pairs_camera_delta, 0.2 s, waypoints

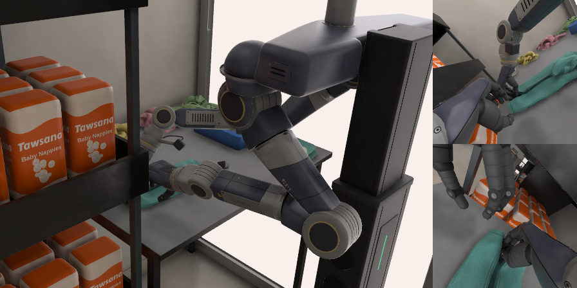R -235 145 1376, -9 91 40, -70 22 -68, 0, tips 16 47 121, 21 55 125, 4 55 124, -12 52 122, -27 54 110. L -158 123 1281, -38 63 68, 60 73 -34, 31, tips 15 -24 125, 21 -70 125, 4 -70 125, -12 -70 122, -27 -73 109. Base. Camera 1560, 6 -90 -44

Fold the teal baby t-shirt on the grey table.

R: position x=+7 y=-29 z=-8 rotation rx=+0.5 ry=+0.2 rz=-0.1 thumb thumb_x=+2 thumb_y=+7 thumb_z=-3 index index_x=-1 index_y=-9 index_z=-3 middle middle_x=+0 middle_y=-2 middle_z=-1 ring ring_x=+0 ring_y=-1 ring_z=+0 little little_x=+0 little_y=-1 little_z=+0 | L: position x=+0 y=+0 z=-1 rotation rx=-0.3 ry=+0.0 rz=+0.0 grip=-1 thumb thumb_x=+0 thumb_y=+0 thumb_z=+0 index index_x=+0 index_y=+1 index_z=+0 ring ring_x=+0 ring_y=+1 ring_z=+0 little little_x=+0 little_y=+0 little_z=+0 | base forward=+0 left=-1 turn_left=+0.0
